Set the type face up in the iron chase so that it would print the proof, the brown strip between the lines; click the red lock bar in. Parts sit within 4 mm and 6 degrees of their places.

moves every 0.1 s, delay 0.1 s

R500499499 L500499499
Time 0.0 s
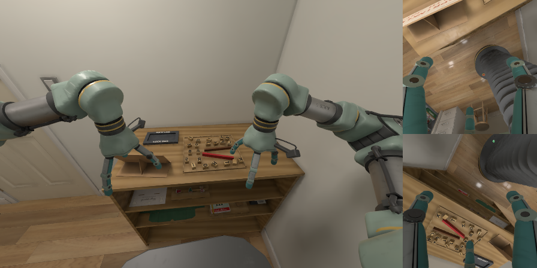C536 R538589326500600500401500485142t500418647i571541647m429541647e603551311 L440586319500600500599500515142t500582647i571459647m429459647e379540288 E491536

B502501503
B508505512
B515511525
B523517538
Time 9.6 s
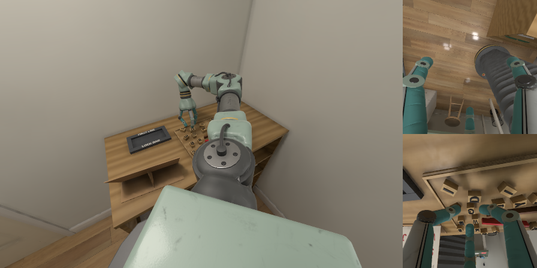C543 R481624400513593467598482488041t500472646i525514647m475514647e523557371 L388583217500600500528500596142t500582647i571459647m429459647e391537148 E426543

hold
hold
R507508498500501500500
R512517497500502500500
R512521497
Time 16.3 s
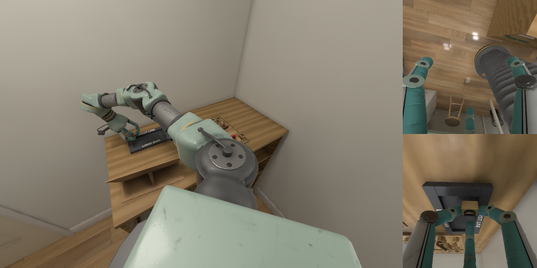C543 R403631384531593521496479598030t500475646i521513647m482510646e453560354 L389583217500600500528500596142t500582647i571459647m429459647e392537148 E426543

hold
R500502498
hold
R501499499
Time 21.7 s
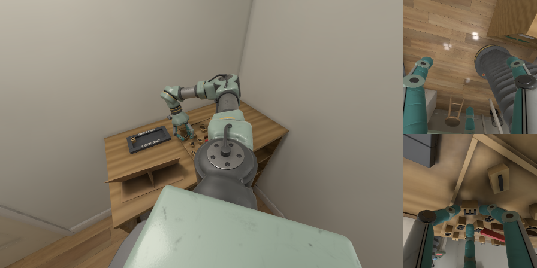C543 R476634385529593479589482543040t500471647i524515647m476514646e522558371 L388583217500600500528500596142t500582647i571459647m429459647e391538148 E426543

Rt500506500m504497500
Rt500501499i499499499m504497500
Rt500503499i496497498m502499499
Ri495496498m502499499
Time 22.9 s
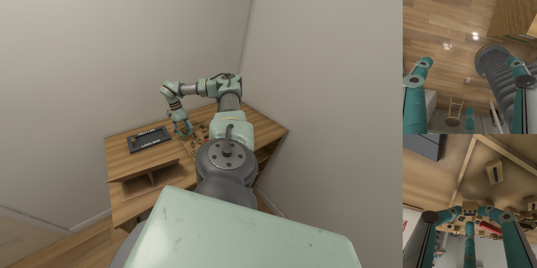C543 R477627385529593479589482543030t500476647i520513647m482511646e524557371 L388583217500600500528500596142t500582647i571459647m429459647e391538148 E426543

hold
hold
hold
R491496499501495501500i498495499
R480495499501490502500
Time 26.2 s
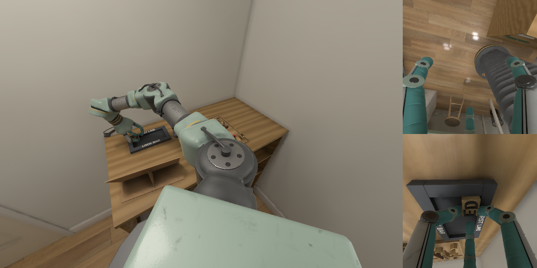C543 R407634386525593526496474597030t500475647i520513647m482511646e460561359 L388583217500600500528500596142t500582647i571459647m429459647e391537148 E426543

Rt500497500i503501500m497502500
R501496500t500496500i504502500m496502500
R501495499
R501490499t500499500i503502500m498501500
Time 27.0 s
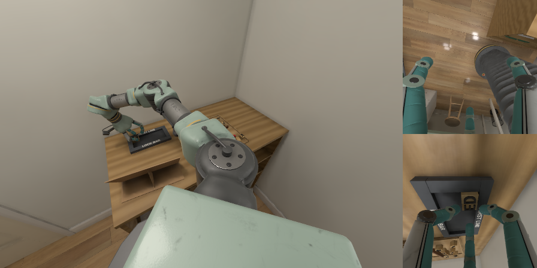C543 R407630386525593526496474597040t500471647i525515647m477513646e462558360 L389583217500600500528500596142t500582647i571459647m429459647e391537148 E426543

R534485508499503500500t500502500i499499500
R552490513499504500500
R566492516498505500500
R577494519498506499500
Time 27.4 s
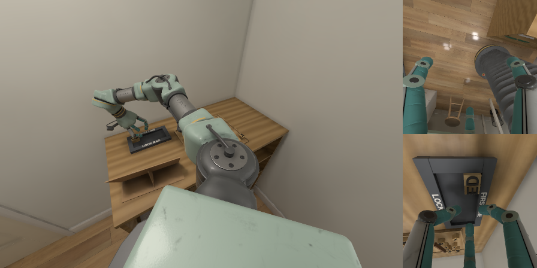C543 R418625389525594525499475597038t500473647i524514647m476513646e475555367 L389583217500600500528500596142t500582647i571459647m429459647e392537148 E426543

R583495520498506499500
R586496520498506499500
R587496520498507499500
R588496521498507499500
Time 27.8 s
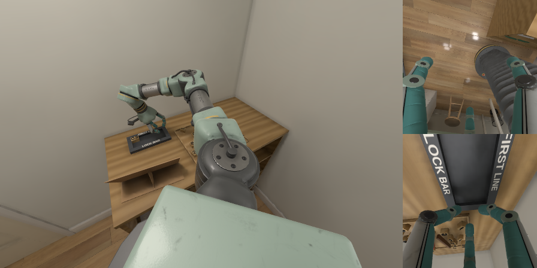C543 R443624395527594521505477597038t500473647i524514647m476513646e499554372 L388583217500600500528500596142t500582647i571459647m429459647e391537148 E426543

R588496521498507499500
R588497521498507499500
R587497521498506498500
R587497521498507498500
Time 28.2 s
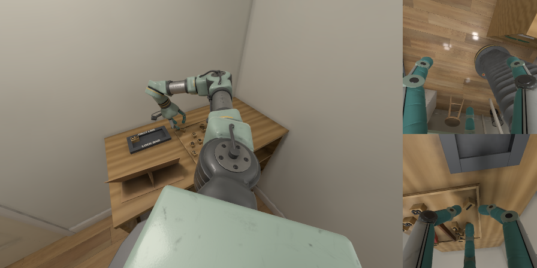C543 R470624402529594517512479597038t500473647i524513647m476513646e523557371 L388583217500600500528500596142t500582647i571459647m429459647e391537148 E426543

R587498521498507498500
R588499521498507498500
R588499521499506498500e551499482
R587499521499506498500e545490482
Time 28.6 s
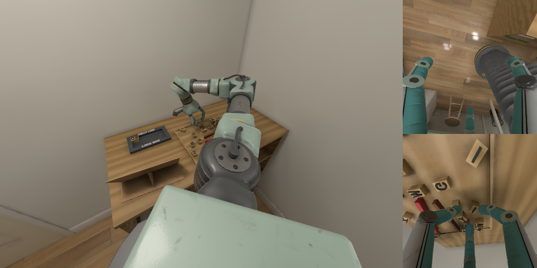C543 R497624409532594512519481596038t500473647i524513647m476513646e541559365 L388583217500600500528500596142t500582647i571459647m429459647e391538148 E426543

R584499521499506498500e537484483 Le499501502
R575498519499506499500e528484485
R564499516500505499500e520486489
R547500511e513491493
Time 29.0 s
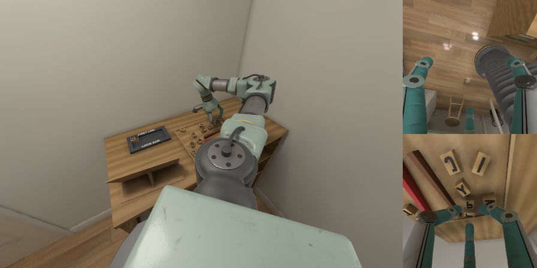C543 R523624415534594509524482595038t500473647i524513647m476513646e552554360 L388583217500600500528500596142t500582647i571459647m429459647e390538148 E426543

R531503507500502499500e506494496
R518506503
R509508501
R503508500
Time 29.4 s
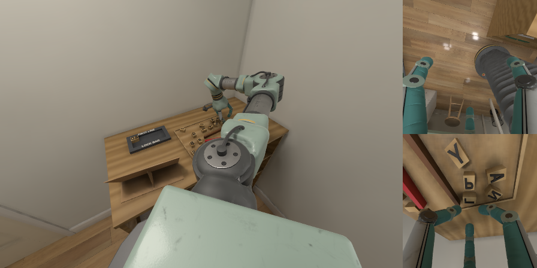C543 R533625418535593508527482595038t500473647i524513647m476513646e554553359 L388583217500600500528500596142t500582647i571459647m429459647e390538148 E426543

R501508499
R500506499
R500504499
R500502498
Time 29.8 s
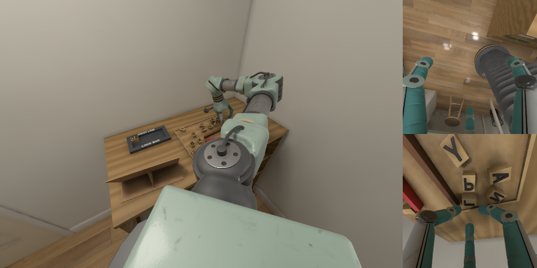C543 R533628418535593508527482595038t500473647i524513647m476513646e553553359 L388583217500600500528500596142t500582647i571459647m429459647e391538148 E426543

hold
hold
R501499499
hold
hold
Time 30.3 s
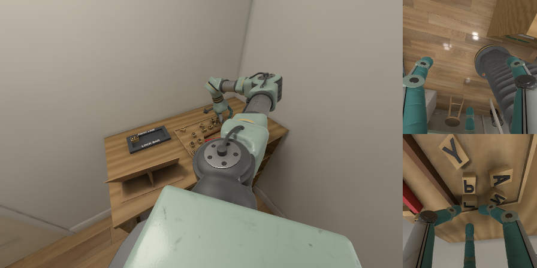C543 R533629418535593508527482595038t500473647i524513647m476513646e553553359 L388583217500600500528500596142t500582647i571459647m429459647e391538148 E426543

R500503499501501500500
R500508498
R500511498
R500510498
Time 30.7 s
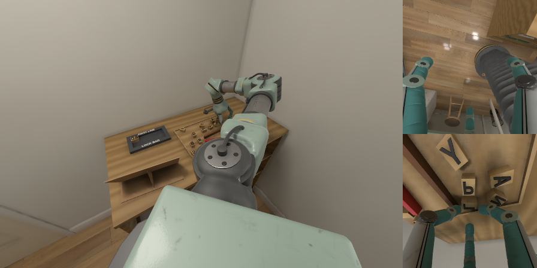C543 R533631418535593508527482594038t500473647i524513647m476513646e553554359 L388583217500600500528500596142t500582647i571459647m429459647e391538148 E426543

R501506499
hold
hold
Rt500505500i496498500m503499500
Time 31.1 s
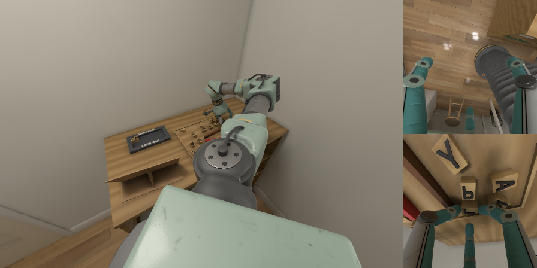C543 R533633418535593508528481594038t500473647i523514647m476513646e552554360 L388583217500600500528500596142t500582647i571459647m429459647e391538148 E426543

Ri496497500m504498500
Rt500505500i496497500
Rt500500499i501499499m504498500
Rt500504498i496496498m502499499
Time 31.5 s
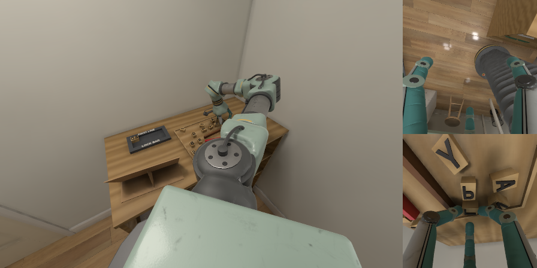C543 R533633418535593508528481594032t500476647i521514647m480511646e552555360 L388583217500600500528500596142t500582647i571459647m429459647e391538148 E426543

Rm502499499
R500498499t500505499
R500492499i497496499
R500485499
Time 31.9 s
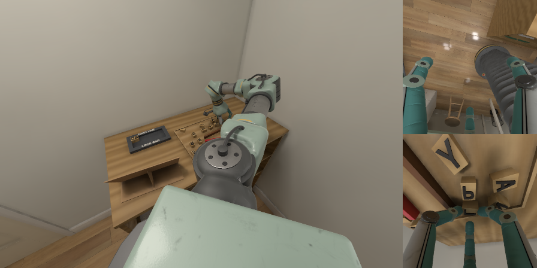C543 R533633418535593508527482594030t500477647i520514647m482510646e552554360 L388583217500600500528500596142t500582647i571459647m429459647e391538148 E426543

R501478498
R501475498e504497498
R501480498e502499499
hold
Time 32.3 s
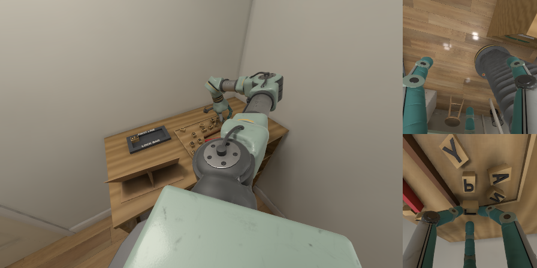C543 R533627418535593508528482594030t500477647i520514647m482510646e554553359 L388583217500600500528500596142t500582647i571459647m429459647e391538148 E426543

hold
hold
hold
R501498499
R500498499
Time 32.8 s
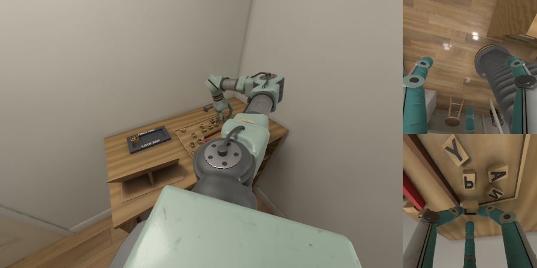C543 R533626418535593508528482594030t500477647i520514647m482510646e554553359 L388583217500600500528500596142t500582647i571459647m429459647e390538148 E426543

R492497497
R481496494500499501500
R463495489500497501500
R447494485500496501500
R433494481500495501500
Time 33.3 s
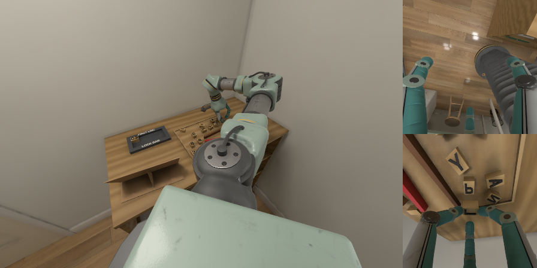C543 R526625416534593508526482595030t500477647i520514647m482510646e551553361 L388583217500600500528500596142t500582647i571459647m429459647e390538148 E426543

R423494479500494501500
R417495477499493501500
R415496477499493501500
R414497476499493501500
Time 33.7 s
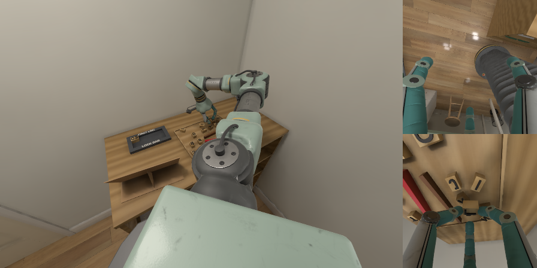C543 R502624410533594510520482596030t500477647i520514647m482510646e538554367 L388583217500600500528500596142t500582647i571459647m429459647e391538148 E426543

R414497476500493501500i497494498
R414498476500493501500
R414499476500493501500e430513511
R414499476500494501500e425509507
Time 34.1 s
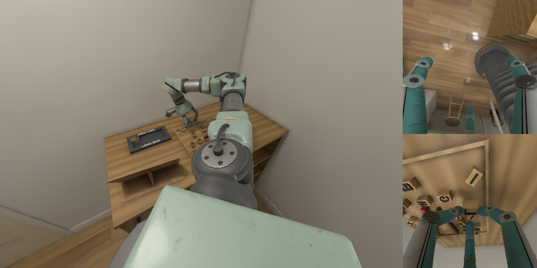C543 R475624404532594512513483598030t500477647i520513647m482510646e519558371 L388583217500600500528500596142t500582647i571459647m429459647e391538148 E426543

R414499476500494501500e421507502
R414499477501493501500e419507497
R414500477501493501500
R416502477501493501500
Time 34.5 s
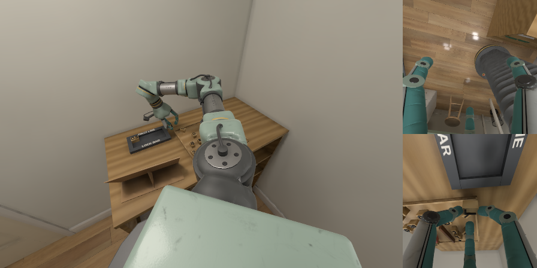C543 R448624397530594514506483598030t500477647i520513647m482510646e495560371 L388583217500600500528500596142t500582647i571459647m429459647e391538148 E426543

R419503477500493501500
R427503479500494501500
R438503482500495501500
R455502486501496501500
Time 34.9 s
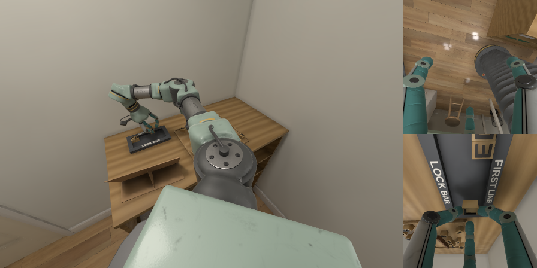C543 R423625391529594516499483599030t500477647i520513647m482510646e473561365 L388583217500600500528500596142t500582647i571459647m429459647e391537148 E426543

R470502491
R485504495
R494506497
R499510498
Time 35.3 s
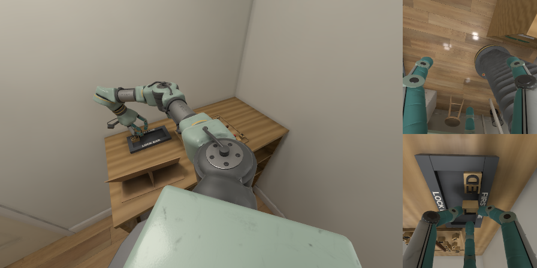C543 R413626389528594518497483598030t500477647i520513647m482510646e465562362 L389583217500600500528500596142t500582647i571459647m429459647e391537148 E426543

R500512499
R500514498501500501500
R499515498502500501500
R497511497
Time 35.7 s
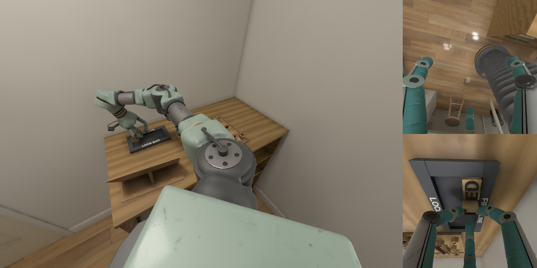C543 R412631389527594518497482598030t500477647i520513647m482510646e465565362 L388583217500600500528500596142t500582647i571459647m429459647e391537148 E426543

R496506497502500501500
R497502498
R499500499
hold
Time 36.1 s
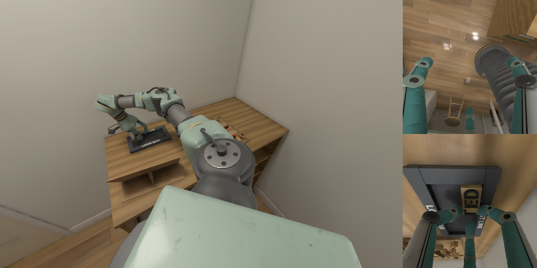C543 R411633388527594520497480598029t500477647i520513647m482510646e464566361 L388583217500600500528500596142t500582647i571459647m429459647e391537148 E426543

hold
hold
Rt500502499i498498499
R501498500t500501500i500500501
R501497500t500499500i502501500m499501500
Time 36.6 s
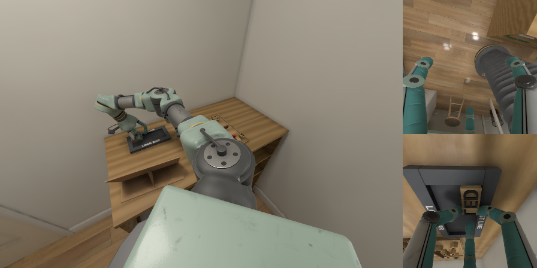C543 R411633388526594520497480598030t500476647i520513646m482510646e464566361 L388583217500600500528500596142t500582647i571459647m429459647e391537148 E426543

Rt500497500i503501500m497502500
R501496500t500496500i504501500m496502500
R501495499i504502500
R501490498t500497500i502501500m498501500
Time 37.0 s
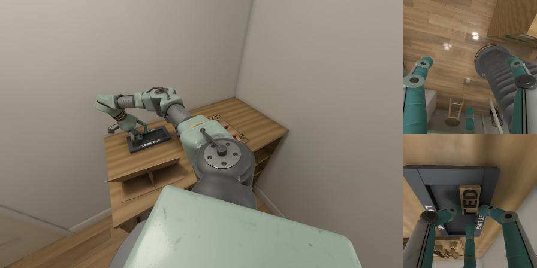C543 R411633389526594520497480598036t500472647i523515647m479512645e464566361 L388583217500600500528500596142t500582647i571459647m429459647e391537148 E426543

R502486498i501500500m498501501
R504481498500501500500t500500499i500499500m498501501
R509479499501504501500m498501501
R521481499502511504500i500499500
